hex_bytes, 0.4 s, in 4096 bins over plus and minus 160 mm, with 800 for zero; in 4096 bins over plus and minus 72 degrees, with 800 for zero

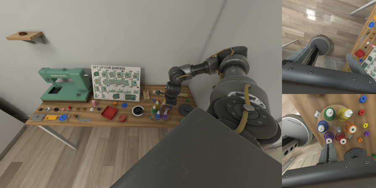R 183 622 430, 0 100 0, 27 0 96, 4. L -425 265 0, 0 100 0, -1 0 100, 110. Base. Camera 746, 0 73 68, 100 0 0

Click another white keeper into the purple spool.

807805880800800800FFF800800800800800800000800800800
